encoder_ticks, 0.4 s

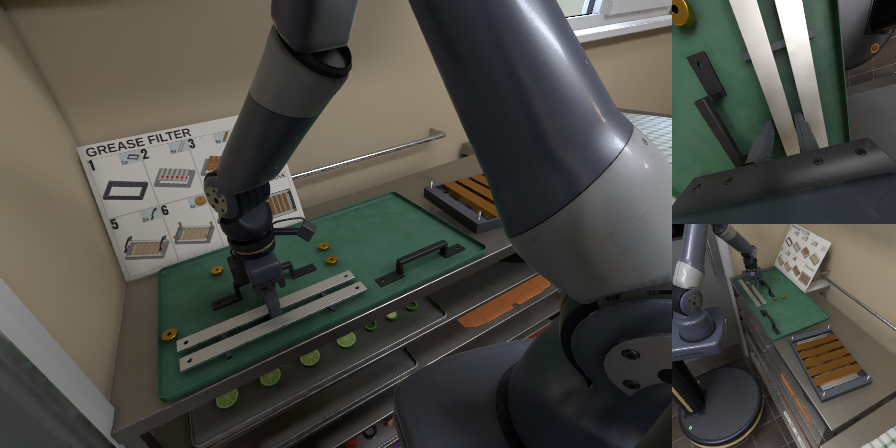R joints -48 42 93 0 44 122, 351 329 23, 0 0 -100, -96 -29 0, 31. Torso joints 532. Base. Camera -65 244 417, 85 -9 -52, -17 -98 -10
1497,2528,3108,2046,2553,3434,31,532,0,0,2048

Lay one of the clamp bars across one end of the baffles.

1496,2528,3107,2045,2554,3434,12,532,0,0,2048
